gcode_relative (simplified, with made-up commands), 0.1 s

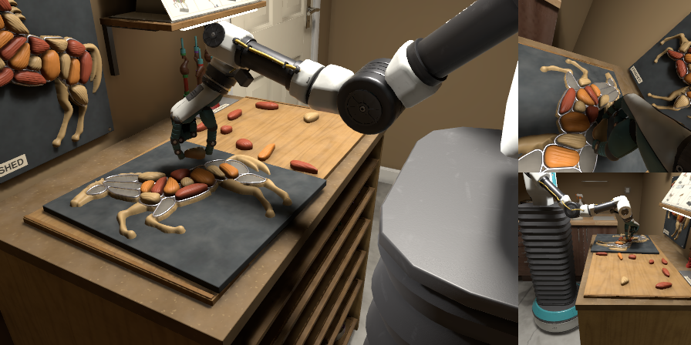R 604 -237 83, 0 0 -100, 66 75 0, 27, tips 15 18 125, 15 75 125, 7 45 63, -10 41 57, -22 41 51. Base. Camera 87 412 471, 43 -77 -47, -88 -48 -1

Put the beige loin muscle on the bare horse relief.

G91 G1 X0.5 Y-0.6 Z-2.1 A0.0 B0.0 C0.0 S11.7
M100 (middle) 0.0 -0.2 -0.9
M100 (ring) 0.4 1.7 -0.5
M100 (little) -0.4 1.2 -0.5
